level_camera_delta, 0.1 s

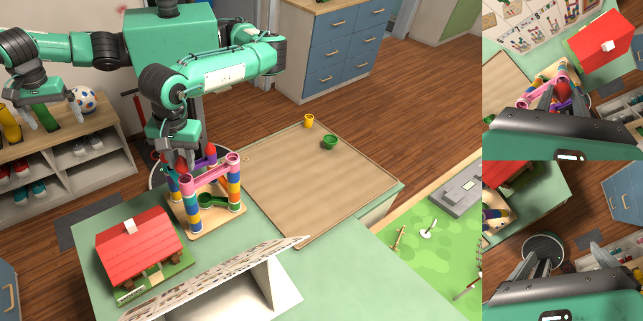R -514 490 640, 0 100 0, -97 0 -23, 110. L -147 496 479, 0 100 0, -99 0 16, 37. Base. Camera 1561, -1 71 70, 100 1 0

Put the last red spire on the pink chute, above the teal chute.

R500500500500500500500 L500514500500500500490
